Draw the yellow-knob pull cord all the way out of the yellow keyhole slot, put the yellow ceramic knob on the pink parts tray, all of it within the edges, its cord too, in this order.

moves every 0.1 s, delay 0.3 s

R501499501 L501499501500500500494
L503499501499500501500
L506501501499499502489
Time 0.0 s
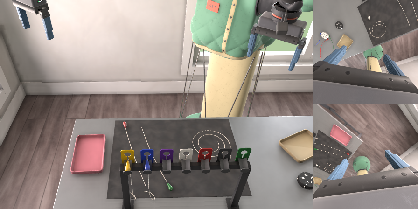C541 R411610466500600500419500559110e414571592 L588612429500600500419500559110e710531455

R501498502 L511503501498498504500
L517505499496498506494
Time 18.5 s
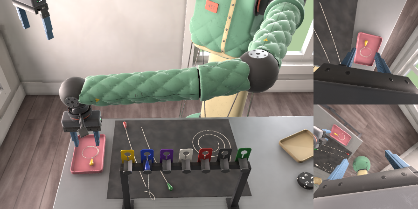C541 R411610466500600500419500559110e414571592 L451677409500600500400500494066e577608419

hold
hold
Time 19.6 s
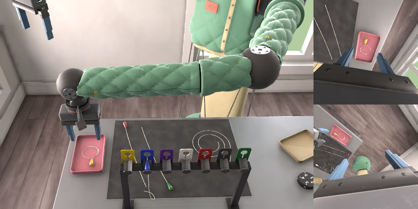C541 R411610466500600500419500559110e414571592 L450673409500600500400500494070e577607419

done
